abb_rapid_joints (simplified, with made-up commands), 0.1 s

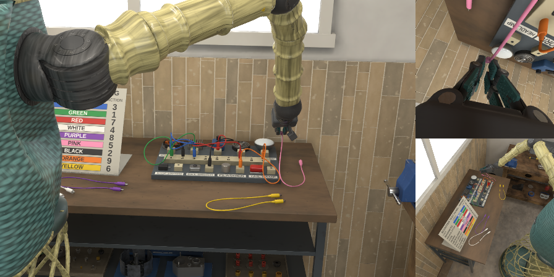R joints 116 44 6 82 117 -20 9, 913 -593 143, 81 9 -58, -16 98 -7, 11. Torso joints 843. Base. Camera -933 -657 775, 92 16 -35, 18 -98 2
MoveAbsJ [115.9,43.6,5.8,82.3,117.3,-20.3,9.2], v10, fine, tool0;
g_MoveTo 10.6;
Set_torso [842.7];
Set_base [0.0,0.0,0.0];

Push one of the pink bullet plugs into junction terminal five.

MoveAbsJ [120.5,34.0,-2.1,86.7,132.8,-15.3,5.1], v400, fine, tool0;
g_MoveTo 0.0;
Set_base [-0.1,0.0,0.0];
